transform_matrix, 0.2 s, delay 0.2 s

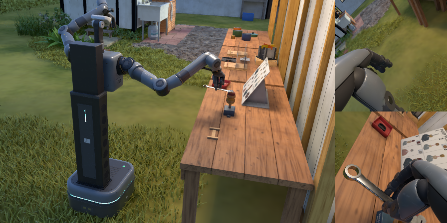R 180 -789 1011, -3 -9 -100, 98 -22 -1, 11, tips 17 32 123, 25 59 125, 6 59 124, -14 43 56. L 577 184 1253, 0 0 -100, -100 -1 0, 96, tips 17 13 122, 29 -106 123, 6 -107 125, -18 -107 121. Base. Camera -1836 -1079 1719, 87 27 -41, 31 -95 4
right matrix: 0.219 0.975 -0.030 0.180 0.971 -0.221 -0.087 -0.789 -0.091 -0.010 -0.996 1.011; gripper: 0.011; thumb: 0.017 0.032 0.123; index: 0.025 0.059 0.125; middle: 0.006 0.059 0.124; ring: -0.014 0.043 0.056
left matrix: 0.006 -1.000 -0.001 0.577 -1.000 -0.006 -0.004 0.184 0.004 0.001 -1.000 1.253; gripper: 0.096; thumb: 0.017 0.013 0.122; index: 0.029 -0.106 0.123; middle: 0.006 -0.107 0.125; ring: -0.018 -0.107 0.121
base: 0.000 0.000 0.000

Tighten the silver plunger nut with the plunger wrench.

right matrix: 0.372 0.927 -0.038 0.198 0.924 -0.374 -0.084 -0.794 -0.092 -0.003 -0.996 1.012; gripper: 0.001; thumb: 0.023 0.069 0.105; index: 0.023 0.039 0.116; middle: 0.006 0.043 0.115; ring: -0.013 0.043 0.056
left matrix: 0.006 -1.000 -0.002 0.577 -1.000 -0.006 -0.004 0.184 0.004 0.002 -1.000 1.253
